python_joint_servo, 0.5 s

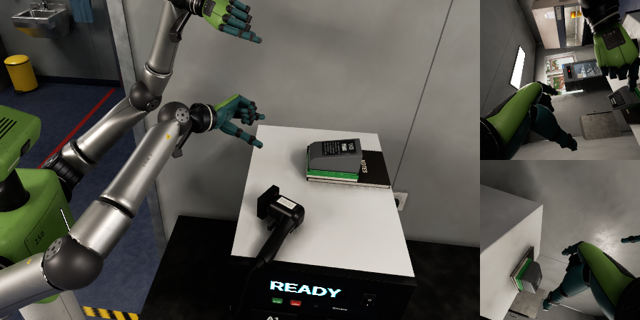R joints 123 7 -84 68 78 -47 -33, 652 131 1474, 92 -1 -39, 4 100 6, 71, tips 15 -12 123, 15 105 124, 6 44 74, -10 40 66, -22 39 60. L joints 125 23 -40 43 78 -80 -70, 631 230 1666, 90 3 -43, -14 96 -23, 72, tips 15 13 123, 15 -105 124, 6 -43 74, -10 -41 66, -22 -39 60. Camera 652 -642 1961, -5 80 -60, 100 6 0
right.servo_j([2.154, 0.122, -1.470, 1.179, 1.357, -0.815, -0.583])
right.gripper.move(0.071)
right.move_thumb(0.015, -0.012, 0.123)
right.move_index(0.015, 0.105, 0.124)
right.move_middle(0.006, 0.044, 0.074)
right.move_ring(-0.010, 0.040, 0.066)
right.move_little(-0.022, 0.039, 0.060)
left.servo_j([2.185, 0.409, -0.690, 0.759, 1.360, -1.391, -1.225])
left.gripper.move(0.072)
left.move_thumb(0.015, 0.013, 0.123)
left.move_index(0.015, -0.105, 0.124)
left.move_middle(0.006, -0.043, 0.074)
left.move_ring(-0.010, -0.041, 0.066)
left.move_little(-0.022, -0.039, 0.060)

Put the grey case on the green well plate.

finish()
